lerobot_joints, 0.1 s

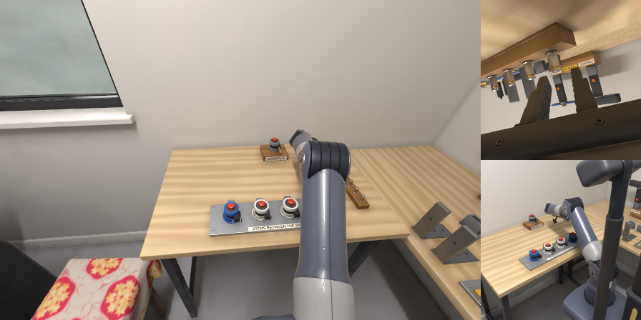R joints 14 61 47 -61 88 -71, 587 -329 60, -32 -82 -47, 93 -36 0, 27. Torso joints 366. Base. Camera 27 145 584, 78 -7 -62, -9 -100 0
{"j1.pos": 13.7, "j2.pos": 61.5, "j3.pos": 47.0, "j4.pos": -61.1, "j5.pos": 87.6, "j6.pos": -70.5, "grip.pos": 25, "t1.pos": 365.5, "forward.pos": 0.0, "left.pos": 0.0, "turn_left.pos": 0.0}

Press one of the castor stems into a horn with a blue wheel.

{"j1.pos": 14.2, "j2.pos": 62.2, "j3.pos": 48.2, "j4.pos": -61.3, "j5.pos": 86.3, "j6.pos": -69.0, "grip.pos": 25, "t1.pos": 365.6, "forward.pos": 0.2, "left.pos": 0.0, "turn_left.pos": 0.0}
